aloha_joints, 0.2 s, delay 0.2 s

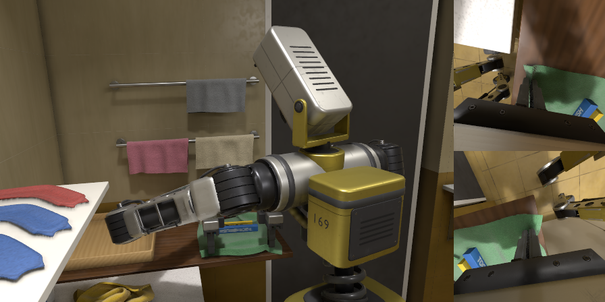R joints 77 22 -99 120 73 -84 26, 299 -30 27, 0 1 -100, -96 30 0, 2. L joints 59 47 -75 120 68 -93 -38, 358 162 27, 0 0 -100, 95 -30 0, 4. Torso joints 412. Base. Camera -528 501 571, 89 -41 -23, -42 -91 -3
[1.029, 0.814, -1.305, 2.089, 1.183, -1.625, -0.661, 0.04, 1.351, 0.388, -1.723, 2.086, 1.277, -1.464, 0.458, 0.02, 0.412, 0.000, 0.000, 0.000]

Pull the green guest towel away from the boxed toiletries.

[1.001, 0.863, -1.310, 2.175, 1.167, -1.621, -0.622, 0.06, 1.334, 0.358, -1.733, 2.137, 1.251, -1.482, 0.540, 0.00, 0.412, 0.000, 0.000, 0.000]
